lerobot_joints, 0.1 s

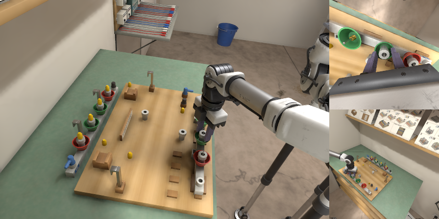R joints -80 100 96 142 89 79 84, 539 52 96, 0 0 -100, -57 82 0, 37. Torso joints 652. Base. Camera 638 628 652, 5 -77 -64, -99 -14 9
{"j1.pos": -79.9, "j2.pos": 99.8, "j3.pos": 96.0, "j4.pos": 141.6, "j5.pos": 88.7, "j6.pos": 78.6, "j7.pos": 84.2, "grip.pos": 33, "t1.pos": 652.1, "forward.pos": 0.0, "left.pos": 0.0, "turn_left.pos": 0.0}

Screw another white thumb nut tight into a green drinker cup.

{"j1.pos": -79.8, "j2.pos": 100.4, "j3.pos": 96.3, "j4.pos": 141.5, "j5.pos": 88.5, "j6.pos": 78.0, "j7.pos": 56.2, "grip.pos": 33, "t1.pos": 652.2, "forward.pos": 0.0, "left.pos": 0.0, "turn_left.pos": 0.0}
